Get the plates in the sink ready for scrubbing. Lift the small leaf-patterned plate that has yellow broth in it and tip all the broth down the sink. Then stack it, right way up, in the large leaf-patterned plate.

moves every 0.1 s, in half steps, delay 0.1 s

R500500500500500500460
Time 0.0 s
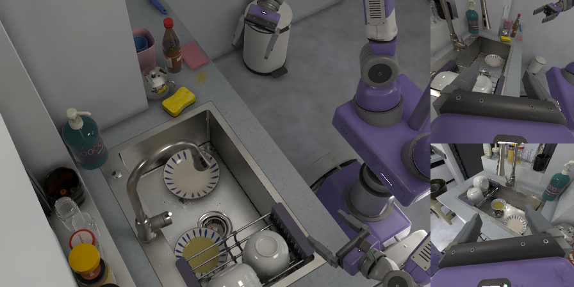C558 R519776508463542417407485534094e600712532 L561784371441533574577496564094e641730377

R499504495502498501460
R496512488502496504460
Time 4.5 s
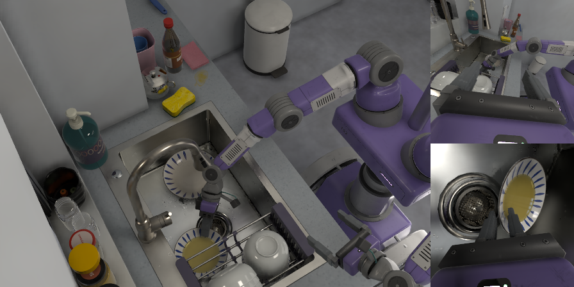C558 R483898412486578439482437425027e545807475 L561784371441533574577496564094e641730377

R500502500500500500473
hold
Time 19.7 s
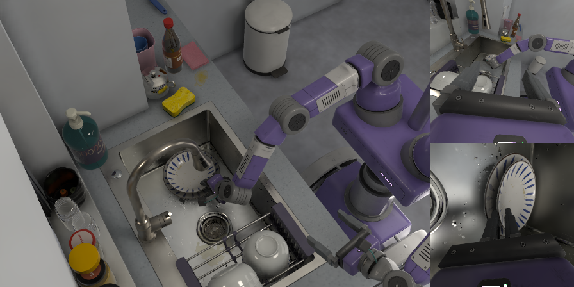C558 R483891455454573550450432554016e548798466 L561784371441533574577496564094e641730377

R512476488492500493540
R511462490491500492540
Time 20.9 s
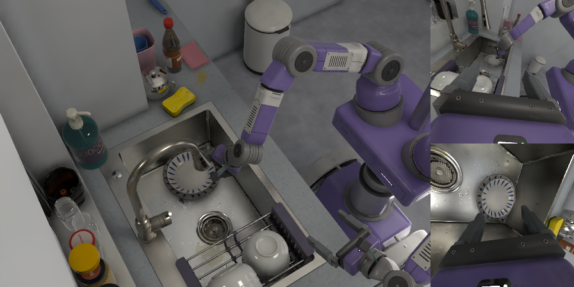C558 R487851452450583525426444537080e548753482 L561784371441533574577496564094e641730377

R500492500
R500500500500500500500
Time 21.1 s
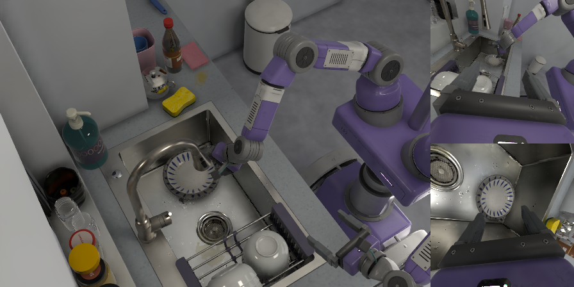C558 R488850452449583524425444535080e548751484 L561784371441533574577496564094e641730377

hold
hold
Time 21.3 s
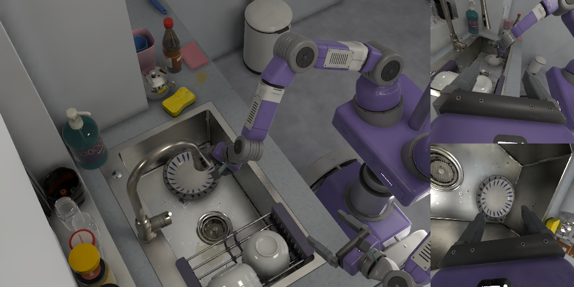C558 R487850452449583524425444535080e548751484 L561784371441533574577496564094e641730377

hold
hold
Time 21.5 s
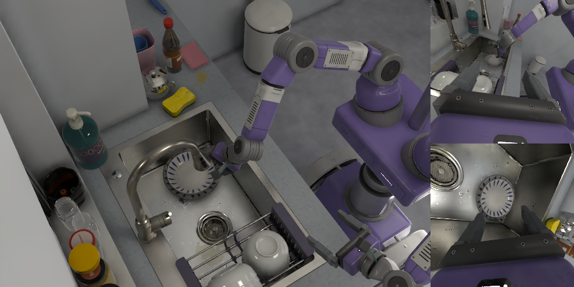C558 R487850452449583524425444535080e548751484 L561784371441533574577496564094e641730377

hold
hold
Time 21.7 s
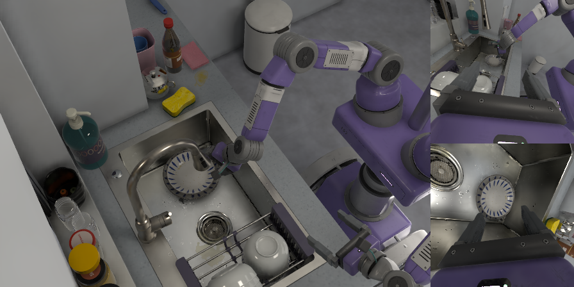C558 R487850452449583524425444535080e548751484 L561784371441533574577496564094e641730377

hold
hold
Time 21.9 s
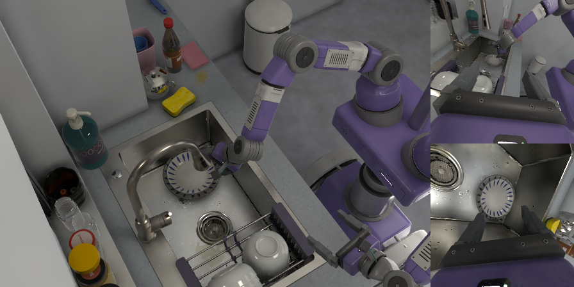C558 R487850452449583524425444535080e548751484 L561784371441533574577496564094e641730377

hold
hold
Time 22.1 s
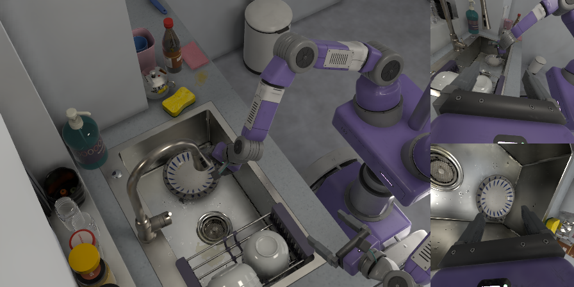C558 R487850452449583524425444535080e548751484 L561784371441533574577496564094e641730377

hold
hold
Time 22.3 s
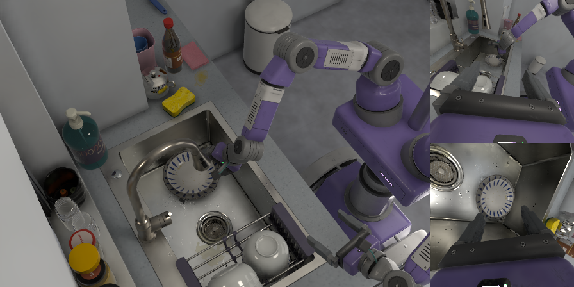C558 R487850452449583524425444535080e548751484 L561784371441533574577496564094e641730377

hold
hold
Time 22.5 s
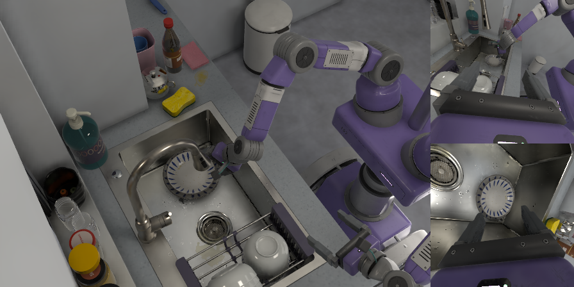C558 R487850452449583524425444535080e548751484 L561784371441533574577496564094e641730377

done
